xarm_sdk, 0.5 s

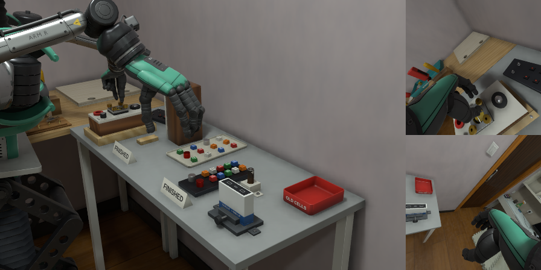R 262 -479 343, 1 -1 -100, 77 -63 1, 60, tips 15 9 124, 21 84 125, 4 84 125, -12 85 122, -27 87 109. L 439 386 131, 1 0 -100, -1 -100 0, 24, tips 15 -27 124, 24 -67 125, 7 -66 125, -10 -40 66, -21 -39 59. Base. Camera -43 -1186 645, 43 82 -39, 88 -47 -3
right.set_servo_cartesian([261.9, -479.0, 342.8, 179.2, 0.4, 50.8])
right.set_gripper_position(531)
right.move_thumb(15.2, 9.4, 124.2)
right.move_index(21.0, 84.2, 125.4)
right.move_middle(4.1, 84.5, 125.3)
right.move_ring(-12.4, 85.1, 121.7)
right.move_little(-27.4, 86.5, 109.4)
left.set_servo_cartesian([439.2, 385.8, 131.1, 179.8, -0.7, -0.6])
left.set_gripper_position(213)
left.move_thumb(14.7, -27.3, 124.2)
left.move_index(23.6, -66.5, 125.4)
left.move_middle(6.7, -66.2, 125.1)
left.move_ring(-9.7, -39.8, 65.6)
left.move_little(-21.3, -39.0, 59.3)
base.move(0.0, 0.0, 0.0)

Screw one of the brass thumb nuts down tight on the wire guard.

right.set_servo_cartesian([261.2, -478.7, 343.0, 179.2, 0.3, 50.8])
right.set_gripper_position(535)
right.move_thumb(15.2, 8.8, 124.4)
right.move_index(21.0, 84.6, 125.5)
right.move_middle(4.1, 84.7, 125.3)
right.move_ring(-12.4, 84.9, 121.7)
right.move_little(-27.4, 86.6, 109.4)
left.set_servo_cartesian([438.2, 385.9, 131.0, 179.8, 0.1, 2.8])
left.set_gripper_position(214)
left.move_thumb(14.8, -26.9, 124.2)
left.move_ring(-9.7, -39.7, 65.6)
left.move_little(-21.0, -38.7, 58.5)
base.move(-0.1, 0.2, 0.0)
